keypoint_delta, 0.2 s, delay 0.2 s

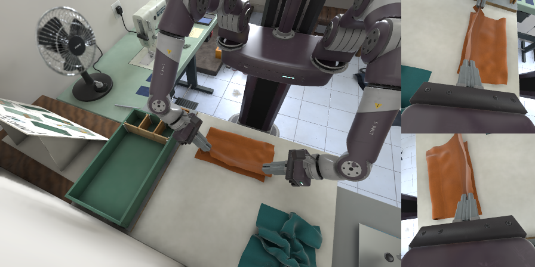R -5 598 332, 60 76 -27, -41 0 -91, 3. L 191 599 247, -70 67 25, 34 0 94, 3. Base. Camera 657, -3 84 54, 100 4 0

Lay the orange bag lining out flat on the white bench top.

R516448559507495498503495491 L514443552511505512505505504 B500500500
